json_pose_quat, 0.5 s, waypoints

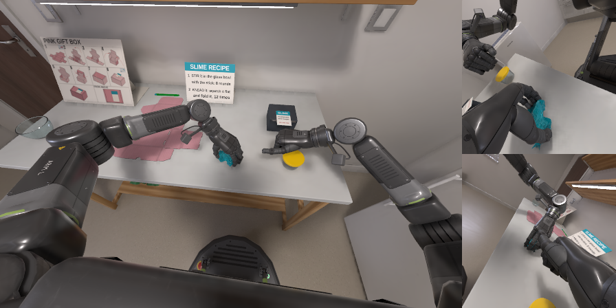R 431 -100 882, -5 33 -94, 24 92 31, 0, tips 54 100 78, 23 46 56, 5 45 53, -12 42 47, -29 44 50. L 444 76 815, -1 0 -100, 34 94 0, 64, tips 15 -8 124, 21 -85 125, 4 -89 125, -13 -81 122, -27 -75 109. Base. Head 7 50. Camera 106 9 1332, 58 8 -81, 12 -99 -1
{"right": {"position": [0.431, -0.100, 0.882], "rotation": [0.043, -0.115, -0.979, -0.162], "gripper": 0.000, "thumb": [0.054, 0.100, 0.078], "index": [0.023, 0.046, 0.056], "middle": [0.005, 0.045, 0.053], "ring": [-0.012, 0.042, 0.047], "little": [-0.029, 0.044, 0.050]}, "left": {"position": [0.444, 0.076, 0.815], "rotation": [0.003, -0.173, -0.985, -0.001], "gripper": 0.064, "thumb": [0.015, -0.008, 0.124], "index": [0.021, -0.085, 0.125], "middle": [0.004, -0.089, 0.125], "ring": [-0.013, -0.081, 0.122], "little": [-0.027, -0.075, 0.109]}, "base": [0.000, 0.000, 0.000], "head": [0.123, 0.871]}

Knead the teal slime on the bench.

{"right": {"thumb": [0.054, 0.101, 0.078], "index": [0.023, 0.048, 0.056], "middle": [0.005, 0.046, 0.052], "ring": [-0.012, 0.043, 0.046], "little": [-0.029, 0.044, 0.049]}, "left": {"position": [0.445, 0.074, 0.816], "rotation": [0.003, -0.173, -0.985, -0.003], "gripper": 0.037, "thumb": [0.015, -0.020, 0.124], "index": [0.021, -0.071, 0.125], "middle": [0.004, -0.073, 0.125], "ring": [-0.013, -0.071, 0.122], "little": [-0.027, -0.073, 0.109]}}
